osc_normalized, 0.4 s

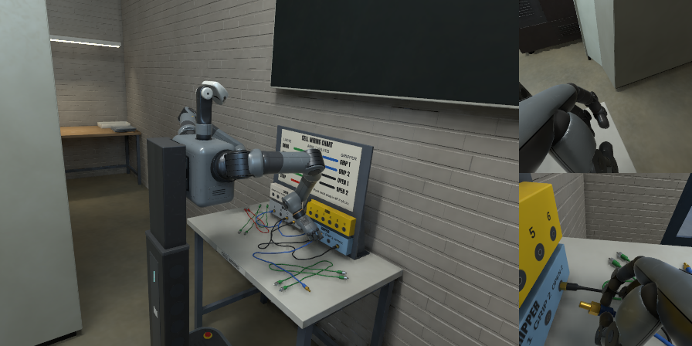R 553 -217 87, 51 -5 -86, -25 -96 -9, 0, tips 17 33 108, 25 55 109, 6 45 64, -14 43 57. L 373 417 224, 23 44 -87, 97 -4 24, 8, tips 17 -29 107, 25 -64 108, 6 -43 74, -13 -40 67. Base. Camera -539 -1183 807, 57 77 -27, 81 -58 6

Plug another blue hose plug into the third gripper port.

[0.148, 0.008, -0.259, -0.006, 0.009, 0.010, 1.00, 0.000, 0.000, 0.000, 0.000, 0.000, 0.000, 0.000, 0.000, 0.000, 0.000, 0.000, 0.000, 0.000, 0.000, 0.000, 0.000, 0.000, 0.000, 0.83, 0.000, 0.000, 0.000, 0.000, 0.000, 0.000, 0.000, 0.000, 0.000, 0.000, 0.000, 0.000, 0.000, 0.000, 0.000]
